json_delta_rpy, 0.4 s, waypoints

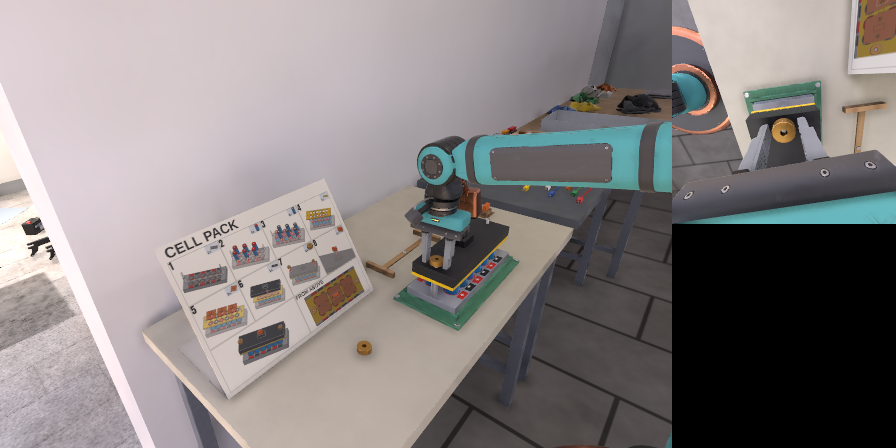R 535 34 129, 0 1 -100, 97 23 0, 38. Base. Camera 93 638 605, 71 -53 -46, -62 -78 -5

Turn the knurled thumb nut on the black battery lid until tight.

{"arm": {"position": {"x": -0.8, "y": -0.3, "z": -0.3}, "rotation": {"roll": 0.0, "pitch": -0.3, "yaw": 57.1}}, "base": {"forward": 0.2, "left": -0.2, "turn_left": 0.0}}
